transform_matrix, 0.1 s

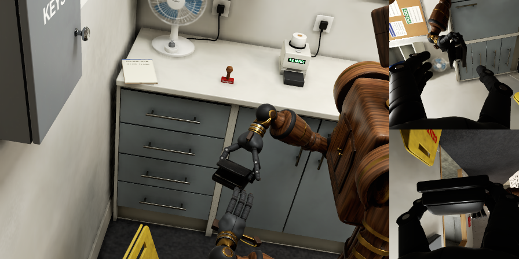R 439 -115 886, 35 74 -57, -91 42 0, 97, tips 0 -58 146, 23 62 147, 0 57 147, -23 89 140. L 437 94 915, -14 -98 -9, 23 6 -97, 92, tips 0 56 145, 23 -54 147, 0 -54 147, -23 -54 147. Camera 584 1136 1949, 1 -81 -59, -99 -10 12
right matrix: -0.242 -0.905 0.349 0.439 -0.520 0.425 0.741 -0.115 -0.819 -0.002 -0.574 0.886; gripper: 0.097; thumb: 0.000 -0.058 0.146; index: 0.023 0.062 0.147; middle: 0.000 0.057 0.147; ring: -0.023 0.089 0.140
left matrix: -0.963 0.228 -0.145 0.437 0.162 0.060 -0.985 0.094 -0.216 -0.972 -0.095 0.915; gripper: 0.092; thumb: 0.000 0.056 0.145; index: 0.023 -0.054 0.147; middle: 0.000 -0.054 0.147; ring: -0.023 -0.054 0.147

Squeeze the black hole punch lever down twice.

right matrix: -0.149 -0.966 0.211 0.428 -0.562 0.258 0.786 -0.081 -0.814 -0.002 -0.581 0.892; gripper: 0.082; thumb: 0.000 -0.024 0.145; index: 0.023 0.027 0.147; middle: 0.000 0.023 0.145
left matrix: -0.984 0.084 -0.156 0.444 0.161 0.057 -0.985 0.079 -0.074 -0.995 -0.069 0.907; index: 0.023 -0.053 0.147; middle: 0.000 -0.053 0.147; ring: -0.023 -0.053 0.147
